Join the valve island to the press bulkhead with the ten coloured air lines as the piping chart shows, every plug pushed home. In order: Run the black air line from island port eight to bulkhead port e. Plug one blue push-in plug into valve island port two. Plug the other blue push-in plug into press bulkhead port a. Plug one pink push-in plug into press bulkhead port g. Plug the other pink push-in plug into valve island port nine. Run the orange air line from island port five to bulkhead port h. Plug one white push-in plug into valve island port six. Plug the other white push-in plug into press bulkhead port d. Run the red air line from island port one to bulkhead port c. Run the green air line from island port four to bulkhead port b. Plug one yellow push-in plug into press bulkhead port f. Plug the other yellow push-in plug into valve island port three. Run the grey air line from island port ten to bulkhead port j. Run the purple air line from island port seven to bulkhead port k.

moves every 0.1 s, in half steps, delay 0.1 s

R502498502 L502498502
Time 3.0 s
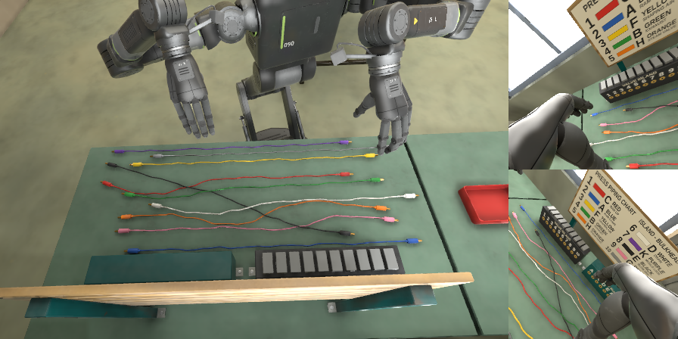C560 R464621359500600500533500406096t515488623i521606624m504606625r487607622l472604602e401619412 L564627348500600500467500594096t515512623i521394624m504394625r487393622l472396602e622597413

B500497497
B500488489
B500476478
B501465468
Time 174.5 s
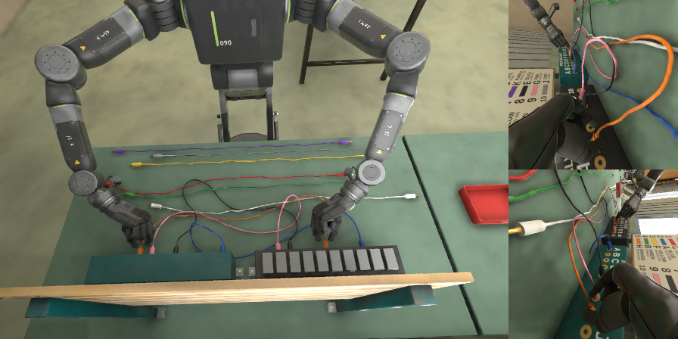C560 R411689298505569428600498505010t515529624i515564625m506543575r490540565l478540558e370612392 L544689301499569428600502501010t515471624i515435625m506456574r490459564l479461559e592612394

Lt500499500i500501500
R502498502l501499501 Lt500499500
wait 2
R502492502500502500500 L502492504500498500500
R502486506500504500500 L502484506500496500500
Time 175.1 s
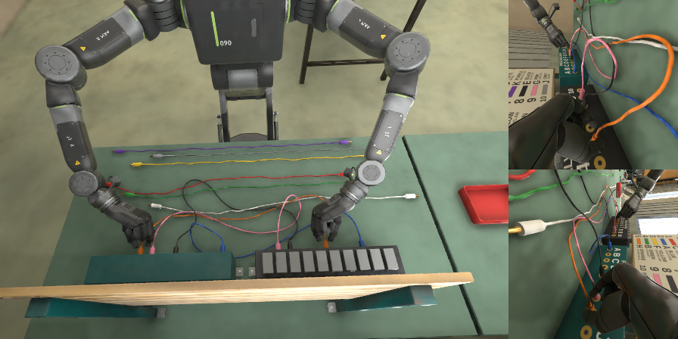C560 R411689298505569428600498504010t515529624i515564625m506543574r490540566l479539559e370612392 L544689301499569428600502501009t515470624i515436625m507456575r490459566l479461560e592612394

R502476512500510500500 L502476510500492500500
R501470516500516500500 L505472516500488500500
R503470518500522500500 L517472521500482500500
R505476522500526500500 L529476523500476500500
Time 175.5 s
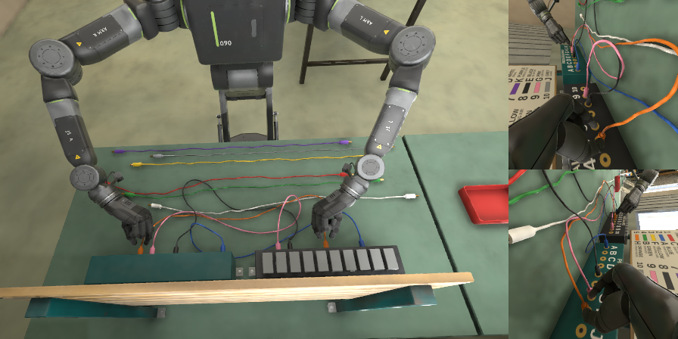C560 R411685300498569428600498496010t515529624i515564625m506543574r490540566l479539559e366607396 L545685303505569428600502508009t515470624i515436625m507456575r490459566l479461560e595607398

R505484524500530500500 L541484525500472500500
R505492526500534500500 L547492528500470500500
R505496524500536500500 L553498528500470500500
R505498524500536500500 L555498526500468500500
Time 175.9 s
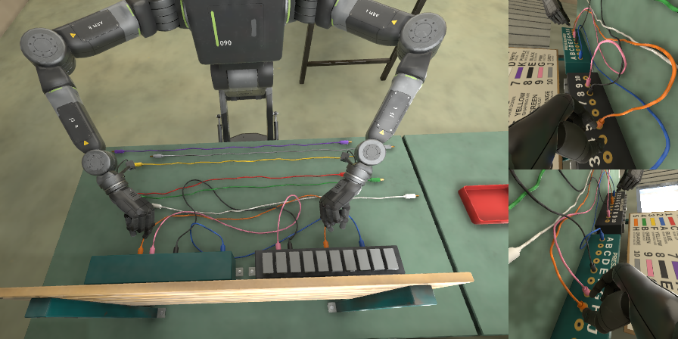C560 R412682304484569430597498476010t515529624i515564625m506543574r490540566l479539559e364606399 L553682308517570430597502526009t515470624i515436625m507456575r490459566l479461560e600606403

R505498524500538500500 L555498526500468500500
R505498526500538502500 L555498526500468500500
R505498526500536502500 L555498526500468500500
R505498524498536500500 L555498526500468498500
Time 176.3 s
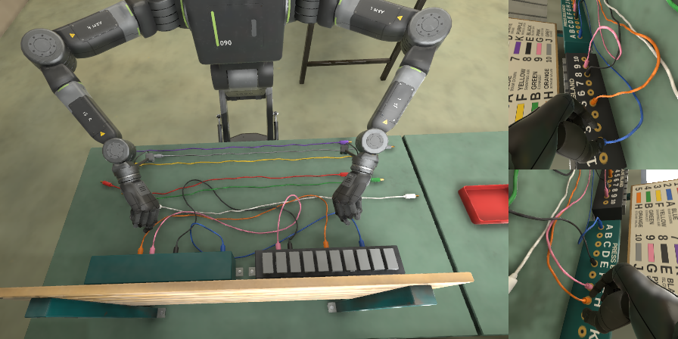C560 R412683309466570437587498451010t515529624i515564625m506543574r490540566l479539559e362608401 L565682313533570436588502547009t515470624i515436625m507456575r490459566l479461560e606607411

R503498522498538500500 L555498526500468498500
R503498522500538500500e517506481 L555498526500468500500
R503498522500536500500e523504475 L555498526500468500500
R505498524500536500500e523506475 L555496526498466500500
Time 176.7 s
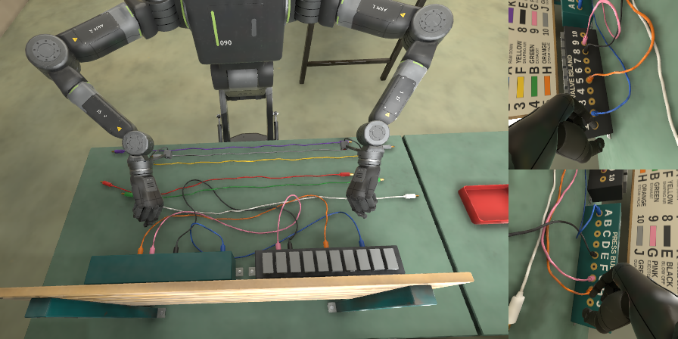C560 R412682314451569448571498430009t515529624i515564625m506543574r490540566l479539559e364610398 L577683319547570446575502566009t515470624i515436625m507456575r490459566l479461560e610609417

R503498524500538502500e525508473 L555498526500466500500
R503496524500538502500e529510471 L555498526500468500500
R503498524500538500500e529508471 L555498524500468498500
R503502522500536500500 L555500526500468498500
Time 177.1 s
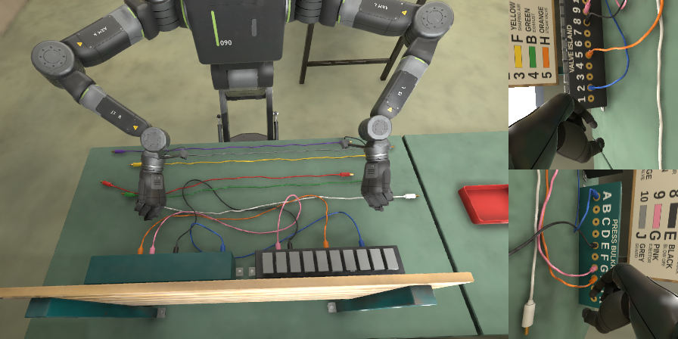C560 R412682319438569463550498413009t515529624i515564625m506543574r490540566l479539559e369612393 L589682324558570458557502582009t515470624i515436625m507456575r490459566l479461560e613610422

R501506520500536500500 L553504524500468500500
R501510520500538500500 L553510524500468500500
R499522522500538500500 L553522524500468500500e498502496
R499528520500538502500 L553528524500468500500e496504492
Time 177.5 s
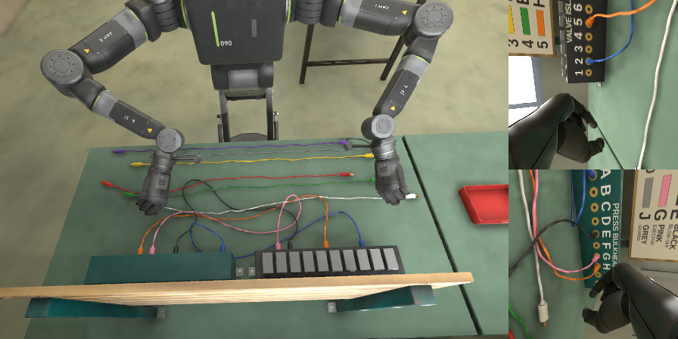C560 R413684324431570480525498403009t515529624i515564625m506543574r490540566l479539559e375615388 L601684330566570472537502593009t515470624i515436625m507456575r490459566l479461560e614611425

R499534520500536502500 L553530522500468498500
R501534518500536500500 L551534522500468498500
R499532518500532500500 L545530519500470500500
R499526516500528500500 L537526517500476500500
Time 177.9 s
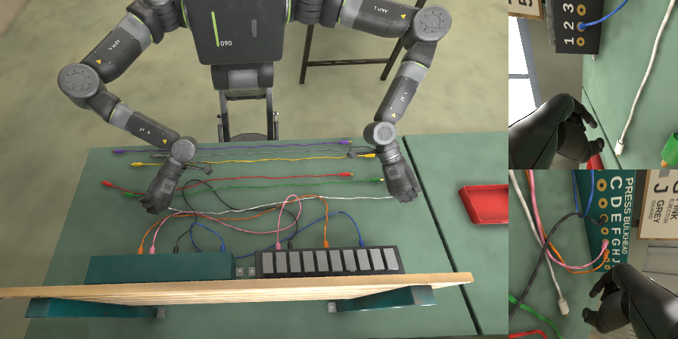C560 R413691329428569500498498400009t515529624i515564625m506543574r490540566l479539559e383621383 L613691335571569489514502599009t515470624i515436625m507456575r490459566l479461560e613613423

R498518512500520500500e522514491 L528518513500482500500
R498512508500512500500 L518510509500488500500
R498506506500506500500 L506502506
R500502504
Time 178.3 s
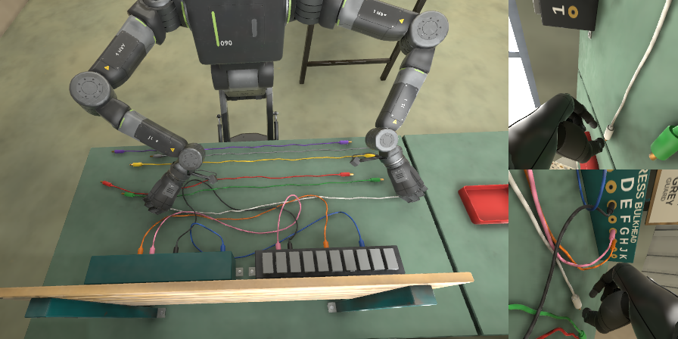C560 R413695331429569511483498401009t515529624i515564625m506543574r490540566l479539559e388625381 L620696338572570499500502600009t515470624i515436625m507456575r490459566l479461560e612615421

L498496502
hold
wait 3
R494498502
hold
